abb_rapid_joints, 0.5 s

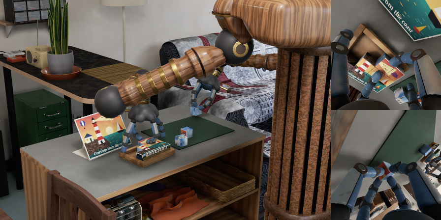R joints 25 63 -74 52 99 -82 -76, 801 -68 68, -19 61 -77, -1 78 62, 17, tips 0 -19 175, 27 -1 179, 0 17 174, -27 -1 179. L joints 75 68 -104 117 64 -88 -117, 546 361 49, 0 0 -100, 95 30 0, 34, tips 0 26 163, 115 0 177, 0 -28 163, -116 0 177. Torso joints 425. Base. Camera -1192 1175 857, 84 -44 -33, -47 -88 0
T_ROB_R: MoveAbsJ [25.1,62.7,-73.8,51.6,98.9,-81.6,-75.7], vmax, fine, tool0;
T_ROB_R: g_MoveTo 16.5;
T_ROB_R: Set_thumb [0.0,-18.8,175.0];
T_ROB_R: Set_index [27.2,-0.6,178.6];
T_ROB_R: Set_middle [-0.3,17.3,174.4];
T_ROB_R: Set_ring [-27.4,-1.1,178.6];
T_ROB_L: MoveAbsJ [75.0,67.8,-104.1,117.2,63.8,-88.3,-117.3], vmax, fine, tool0;
T_ROB_L: g_MoveTo 34.3;
T_ROB_L: Set_thumb [0.0,25.9,163.3];
T_ROB_L: Set_index [115.3,-0.1,177.4];
T_ROB_L: Set_middle [0.0,-28.1,162.9];
T_ROB_L: Set_ring [-116.0,-0.1,176.6];
Set_torso [424.5];
Set_base [0.0,0.0,0.0];

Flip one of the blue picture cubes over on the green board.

T_ROB_R: MoveAbsJ [25.2,63.2,-74.5,51.3,100.7,-81.6,-23.1], vmax, fine, tool0;
T_ROB_R: g_MoveTo 14.9;
T_ROB_R: Set_thumb [0.0,-17.7,174.3];
T_ROB_R: Set_index [14.1,0.4,172.7];
T_ROB_R: Set_middle [-0.3,15.9,173.6];
T_ROB_R: Set_ring [-14.4,-0.2,172.7];
T_ROB_L: MoveAbsJ [75.0,67.9,-103.9,117.5,63.9,-88.5,-117.1], vmax, fine, tool0;
T_ROB_L: g_MoveTo 47.9;
T_ROB_L: Set_thumb [0.0,32.9,163.3];
T_ROB_L: Set_index [141.4,-0.1,161.5];
T_ROB_L: Set_middle [0.0,-35.1,163.2];
T_ROB_L: Set_ring [-141.1,-0.1,161.2];
